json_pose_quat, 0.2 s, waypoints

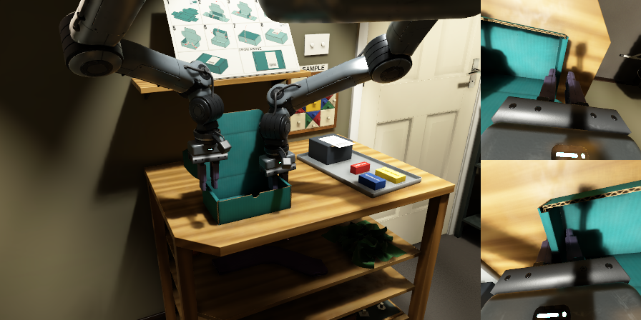R 410 -87 821, 0 -7 -100, 2 100 -7, 22. L 415 127 893, 0 4 -100, 2 100 4, 22. Base. Camera -427 384 1308, 86 -36 -37, -40 -92 -3
{"right": {"position": [0.410, -0.087, 0.821], "rotation": [0.001, -0.012, -0.999, 0.033], "gripper": 0.022}, "left": {"position": [0.415, 0.127, 0.893], "rotation": [0.001, 0.009, 1.000, 0.019], "gripper": 0.022}, "base": [0.000, 0.000, 0.000]}

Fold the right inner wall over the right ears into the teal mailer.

{"right": {"position": [0.411, -0.087, 0.852], "rotation": [0.003, -0.011, -1.000, 0.019]}, "left": {"position": [0.415, 0.131, 0.891], "rotation": [0.001, 0.009, 0.999, 0.051]}, "base": [0.000, 0.000, -0.001]}
